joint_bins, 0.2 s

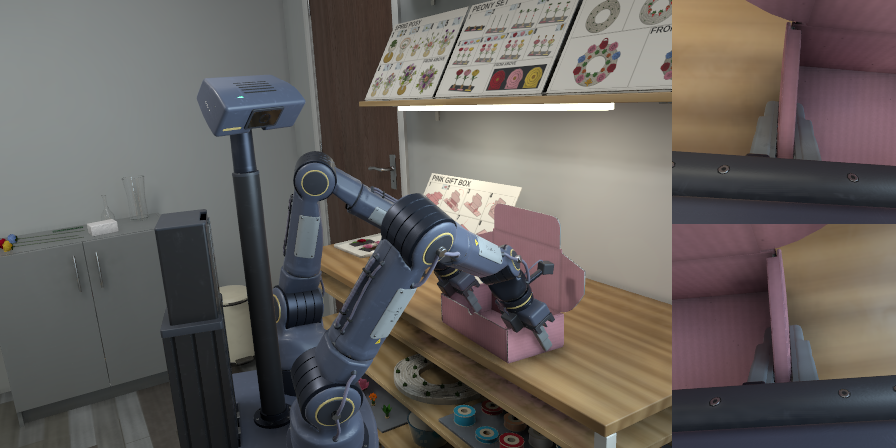R joints -3 27 20 103 -54 39 43, 540 -103 24, 49 9 -86, 18 -98 0, 10. L joints -70 35 -63 112 -4 27 27, 495 132 24, 50 10 -86, 18 -98 -1, 10. Torso joints 318. Base. Camera -62 -1096 579, 18 96 -24, 98 -20 -8

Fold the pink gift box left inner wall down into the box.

126 121 120 134 123 128 146 19 146 128 149 116 129 128 112 20 128 128 128 128
